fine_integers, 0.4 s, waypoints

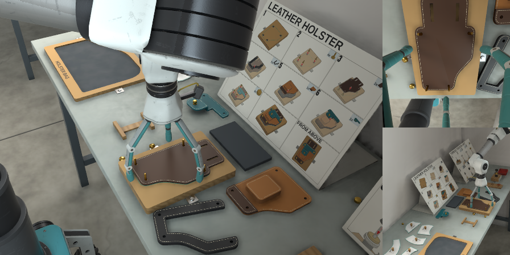R 397 -174 42, 1 1 -100, -49 -87 -1, 157, tips 0 -85 199, 73 43 200, -74 42 200. Base. Camera 133 -782 704, 36 67 -64, 88 -47 0
39717,-17425,4222,-30321,7927,-108,15731,0,-8483,19930,7336,4278,19964,-7415,4238,19951,0,0,0

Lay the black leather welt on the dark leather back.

37656,-33445,4751,-28988,12018,-51,15869,0,-8583,19930,7436,4279,19964,-7396,4329,19936,3,1,1
